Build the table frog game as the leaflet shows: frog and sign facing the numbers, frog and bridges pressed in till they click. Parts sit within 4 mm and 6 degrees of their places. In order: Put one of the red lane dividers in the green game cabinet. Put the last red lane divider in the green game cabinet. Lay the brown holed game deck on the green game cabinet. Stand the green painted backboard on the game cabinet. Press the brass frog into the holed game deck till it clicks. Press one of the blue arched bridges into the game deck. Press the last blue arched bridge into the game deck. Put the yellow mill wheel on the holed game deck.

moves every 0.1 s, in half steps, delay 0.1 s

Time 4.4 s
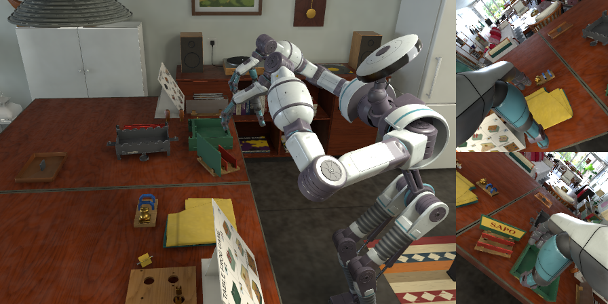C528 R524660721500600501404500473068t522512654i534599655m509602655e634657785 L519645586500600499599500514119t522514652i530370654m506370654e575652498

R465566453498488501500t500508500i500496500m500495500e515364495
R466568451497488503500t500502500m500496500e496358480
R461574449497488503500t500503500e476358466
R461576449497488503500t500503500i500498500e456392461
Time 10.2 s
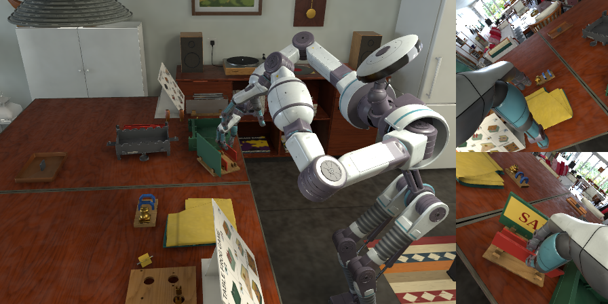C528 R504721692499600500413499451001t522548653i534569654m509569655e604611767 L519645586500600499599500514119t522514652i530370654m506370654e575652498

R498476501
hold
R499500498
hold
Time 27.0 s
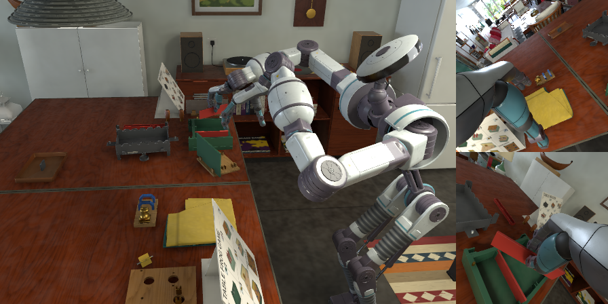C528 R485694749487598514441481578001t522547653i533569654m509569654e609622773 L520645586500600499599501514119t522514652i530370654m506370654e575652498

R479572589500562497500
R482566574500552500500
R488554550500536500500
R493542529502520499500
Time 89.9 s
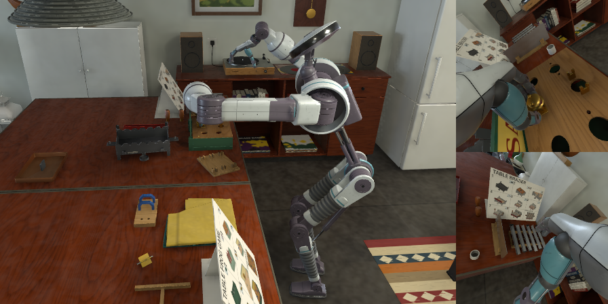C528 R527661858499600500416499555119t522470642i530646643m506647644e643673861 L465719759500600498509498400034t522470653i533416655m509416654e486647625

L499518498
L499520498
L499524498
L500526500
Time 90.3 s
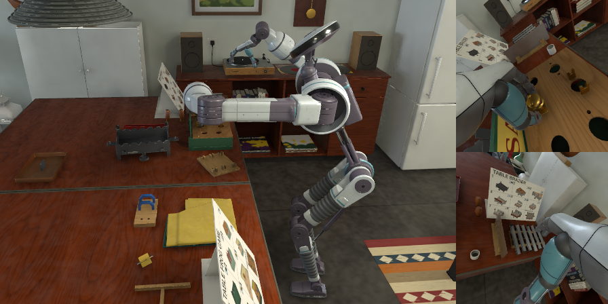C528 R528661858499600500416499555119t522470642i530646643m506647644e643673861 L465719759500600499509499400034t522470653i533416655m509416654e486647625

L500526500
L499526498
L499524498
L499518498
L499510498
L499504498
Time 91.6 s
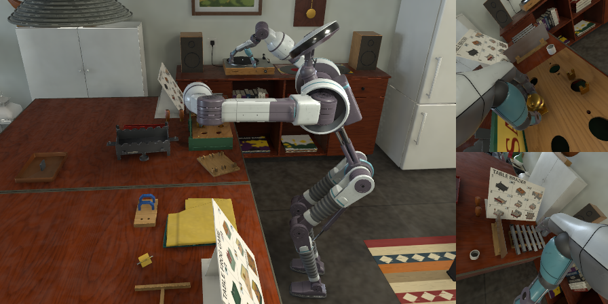C528 R527661858499600500416500555119t522470642i530646643m506647644e643673861 L465719759500600499509499400034t523471653i533416655m509416654e486647625

hold
Lt500499500i500499500m500499500
Lt500500499i500499500m500499500
Lt500504500i500495500m500495500
Lt499507500i500491500m500491500
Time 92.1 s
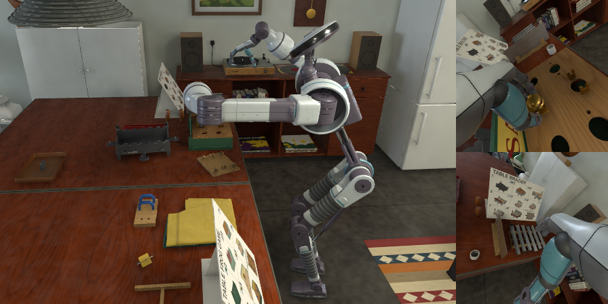C528 R527661858499600500416500555119t522470642i530646643m506647644e642673861 L465719759500600498509498400040t523473653i534413655m509414655e486647625

Lt499507500m500491500
Lt499503500i500496500m500495500
Lm500499500
Lt500499500
L500494500
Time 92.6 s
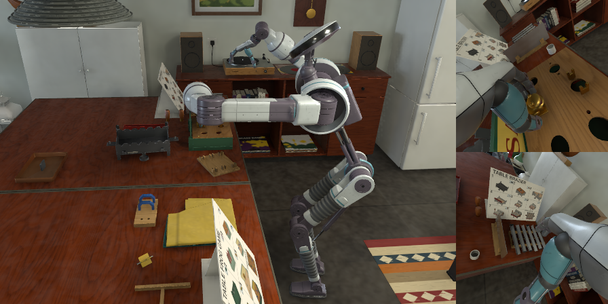C528 R527661858499600500416500555119t522470642i530646643m506647644e643673861 L465719759500600498509498400054t521480653i534405655m509405655e486647625

L500480500e502484496
L500464500e502476496
L500450500e502470499
L500452500
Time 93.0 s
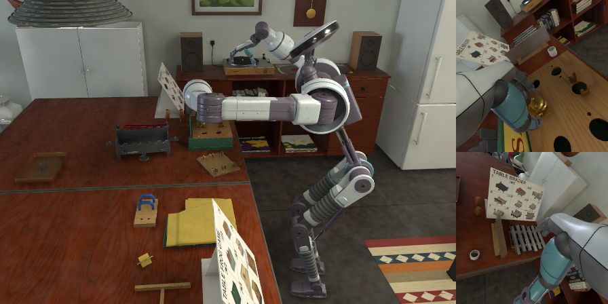C528 R527661858499600500416500555119t522470642i530646643m506647644e643673861 L465714759500600499509498400054t522479653i534405655m509405655e486645624

L500458500
L500474500
L500486500
hold
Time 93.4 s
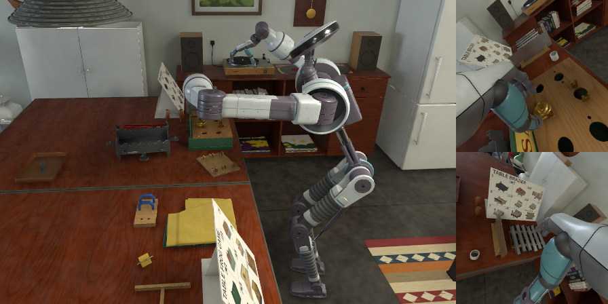C528 R527661858499600500416499555119t522470642i530646643m506647644e643673861 L465707759500600498509498400054t522479653i534405655m509405655e487641624

hold
L500502500
hold
L500500497t500498500i500503500m500502500
L500488487t500499500i500501500m500501500
L501476473t500491499i500505499m500504499
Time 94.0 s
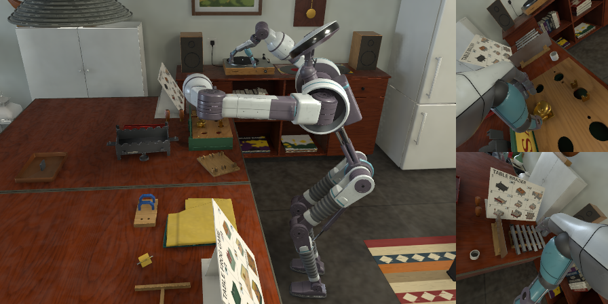C528 R527661858499600500416500555119t522470642i530646643m506647644e643673861 L465707759500600498509498400052t522478653i534407655m509406655e487641624

L501468446t500499500i500502500m500502500e511478446
L500466421t500498500i500502500m500502500
L500460395t500490499i499506499m499506499
L502462380t500501500i500499500m500501500e533488388
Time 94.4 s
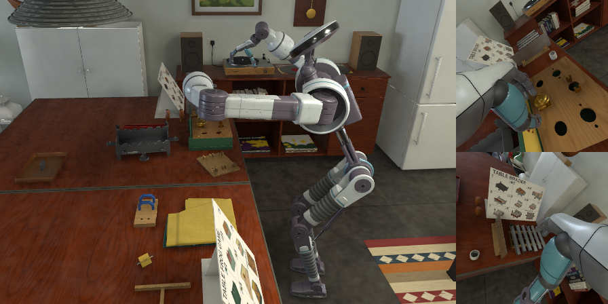C528 R527661858499600500416500555119t522470642i530646643m506647644e643673861 L466700747500600499509499400045t522475653i534409655m509409654e489637614

L502460370t500503500i500498500m500499500e542486380
L503462368e547496380
L502464367e553502384
L500468365499500498500e558504390
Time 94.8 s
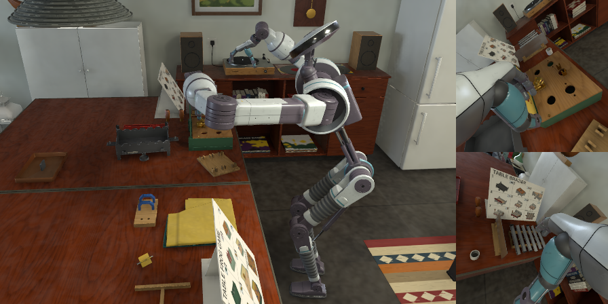C528 R527661858499600500416499555119t522470642i530646643m506647644e643673860 L466693721500600499509499400046t522475653i534409654m509409654e497636590

L495468365e565500392
L492476365e566506402
L485484366e567512409
L478490366499500498500e567518416
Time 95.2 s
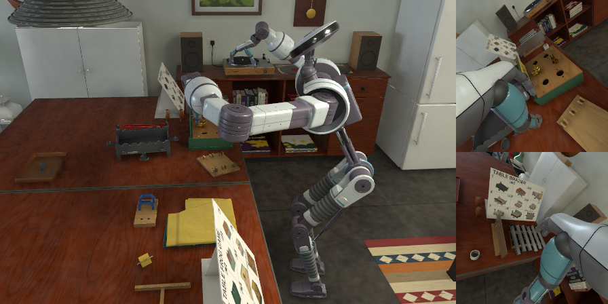C528 R527661858499600500416499555119t522470642i530646643m506647644e643673861 L466687697499600500509500400047t522476653i534409654m509409654e510637568

L469494366e565516426
L464502365e560514438
L458512368499500498500e554516449
L452516373
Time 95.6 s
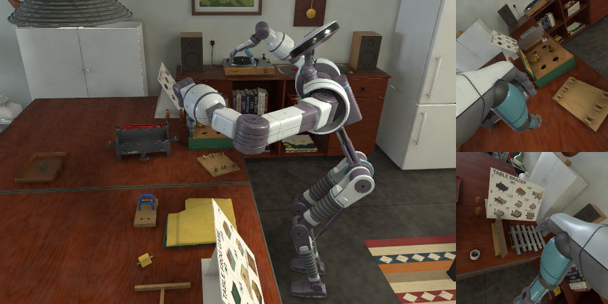C528 R527661858499600500416499555119t522470642i530646643m506647644e643673861 L460686667500600500509500400047t522476653i534409654m509409654e524640552

L446526375
L441530379
L435536384e518512484
L431538388e509510492
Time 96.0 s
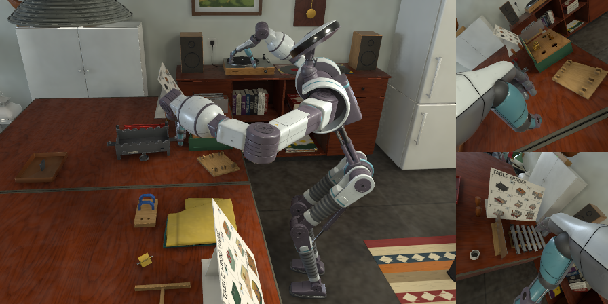C528 R527661858499600500416499555119t522470642i530646643m506647644e643673860 L450691641500600500509500400047t522476653i534409654m509409654e533645545

L428544391e502512499
L427546394e495516504
L427554394e489516509
L430558397e479518515
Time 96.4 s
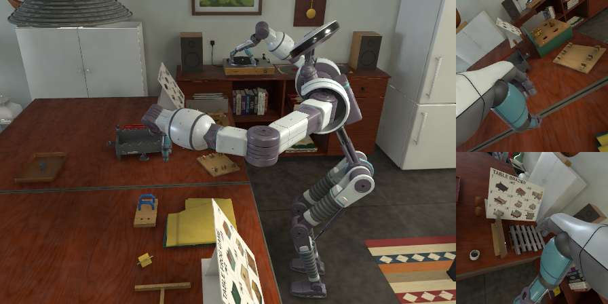C528 R527661858499600500416499555119t522470642i530646643m506647644e643673861 L436700619500600500509500400047t522476653i534409654m509409654e533648544

L431562401498500501500e473520521
L436566410e473522523
L446570425e470524526
L460570444e475524524
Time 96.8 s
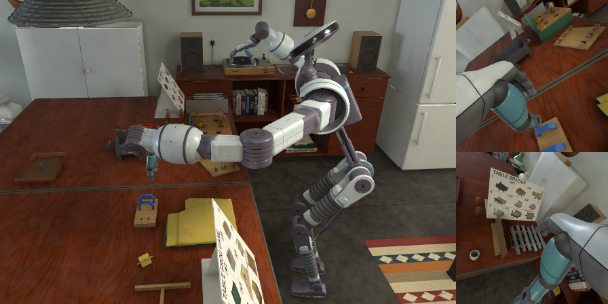C528 R527661858499600500416499555119t522470642i530646643m506647644e642673861 L422713599500600501509501400047t522476653i534409654m509409654e529652548

L476558466
L489544484
L496524495
hold
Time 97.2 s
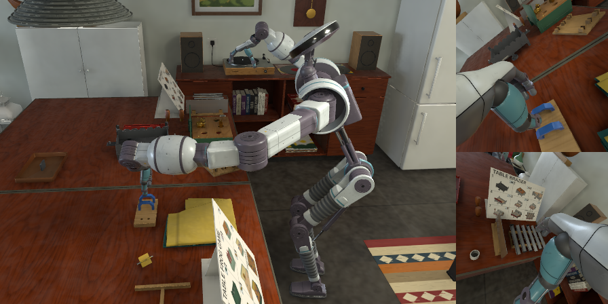C528 R527661858499600500416500555119t522470642i530646643m506647644e643673861 L418724593500600500509500400047t522476653i534409654m509409654e525656551

hold
hold
L501516502t500499500i500501500m500501500
L503532503t500496500i500504500m500505500
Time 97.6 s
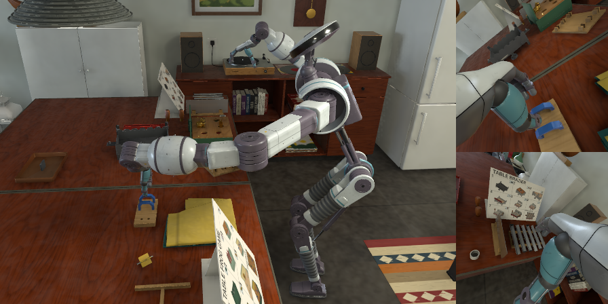C528 R527661858499600500416500555119t522470642i530646643m506647644e643673861 L418724593500600500509500400047t522476653i534409654m509409654e525657551

L503542503
L501536502t500496500i500504500m500505500
L500522500t500497500i500504500m500505500
L500508500i500504500m500505500
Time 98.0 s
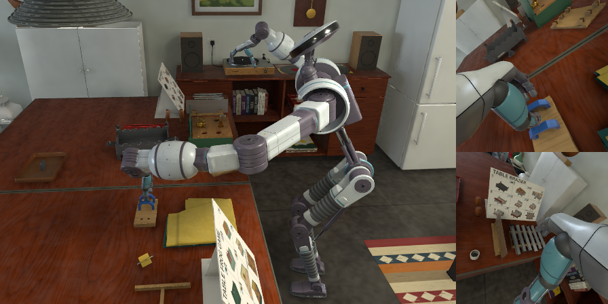C528 R527661858499600500416500555119t522470642i530646643m506647644e643673861 L419732593500600500509500400037t522471653i534413654m509414654e524660552

Lt500497500i500504500m500505500
Li500504500m500505500
Lt499497500i500504500m500505500
Lt499497500i500504500m500505500
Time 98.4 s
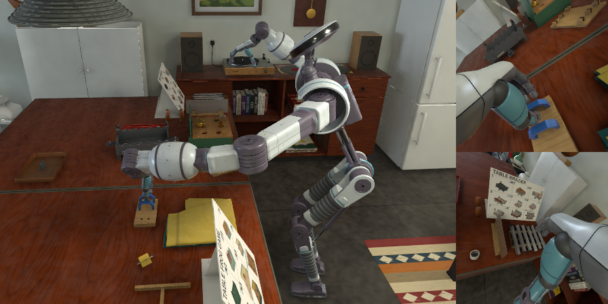C528 R527661858499600500416500555119t522470642i530646643m506647644e643673861 L419732593500600500509500400029t522468653i534418654m509421654e524660552

Lt500497500i500504500m500505500
Lt500496500i500505500m500505500
Lt500496500i500505500m500505500
Lt500496500i500505500m500505500
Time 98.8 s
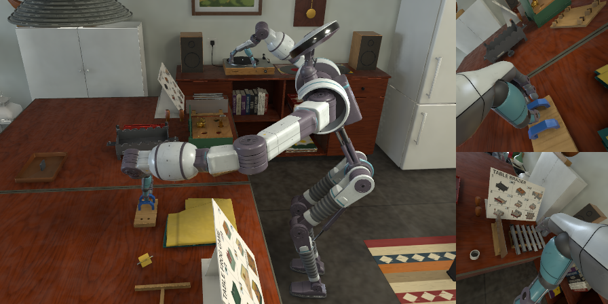C528 R527661858499600500416500555119t522470642i530646643m506647644e643673861 L419732593500600500509500400019t521465653i534424655m509427654e524660552

Lt500496500i500505500m500505500
Lt500496500i500505500m500502500
Lt500501500i500505500m500499500
Li500503500
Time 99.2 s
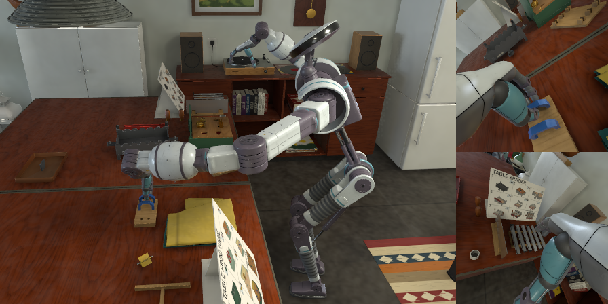C528 R527661858499600500416500555119t522470642i530646643m506647644e643673861 L419732593500600500509500400012t522462653i534429655m509430655e524660552

Lt501485496i499506497m499508496
Lt503470490i497512495m499515493
Lt506465487i497514494m498517492
Li497515494
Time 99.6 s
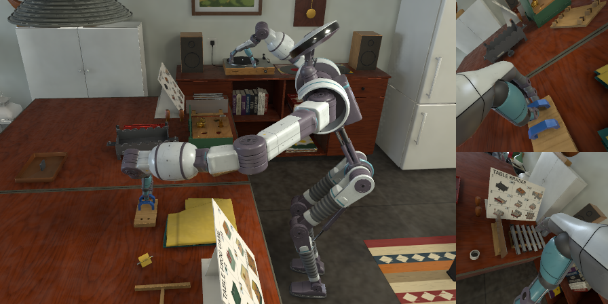C528 R527661858499600500416500555119t522470642i530646643m506647644e643673861 L419732593500600500509500400008t522460653i533431654m510431654e524660552

Lm498517491
Li497516493
hold
Lt504468487
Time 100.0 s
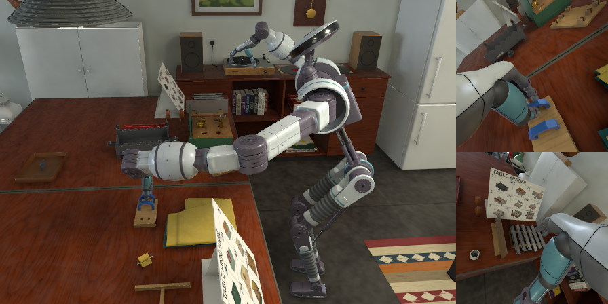C528 R527661858499600500416500555119t522470642i530646643m506647644e643673861 L419732593500600500509500400008t523459653i534431654m508432654e524660552

hold
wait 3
L500482500
L500464500e502480496
L500444500e503472495
